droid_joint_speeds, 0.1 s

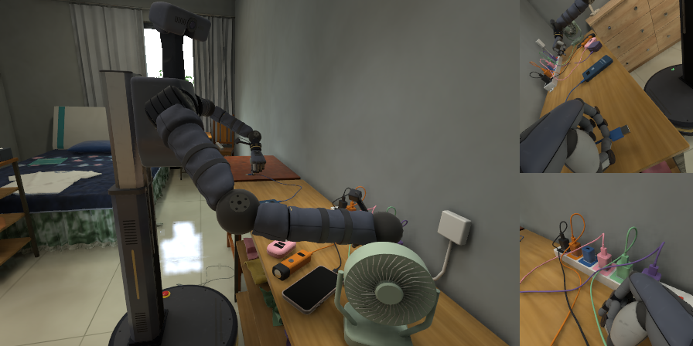R joints 35 44 -24 58 99 -72 -27, 578 -336 39, -23 57 -79, 92 38 0, 0, tips 21 44 80, 17 48 125, 6 43 75, -10 40 66, -21 35 61. L joints 83 82 -112 100 128 -56 -87, 378 361 47, -8 -3 -100, -10 99 -3, 0, tips 17 -38 106, 20 -52 108, 7 -45 63, -10 -43 56, -22 -41 51. Torso joints 682. Base. Camera 182 -942 442, 17 95 -28, 99 -17 3

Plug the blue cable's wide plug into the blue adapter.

[0.01, -0.01, -0.01, 0.00, -0.01, 0.00, 0.01, 1.00, 0.000, 0.000, 0.000, 0.000, 0.000, 0.000, 0.000, 0.000, 0.000, 0.000, 0.000, 0.000, 0.000, 0.000, 0.000, 0.22, -0.02, 0.21, 0.60, -0.54, 0.24, 0.80, 1.00, 0.000, 0.000, 0.000, 0.000, 0.000, 0.000, 0.000, 0.000, 0.000, 0.000, 0.000, 0.000, 0.000, 0.000, 0.000, 0.000, 0.000, 0.000, 0.00]
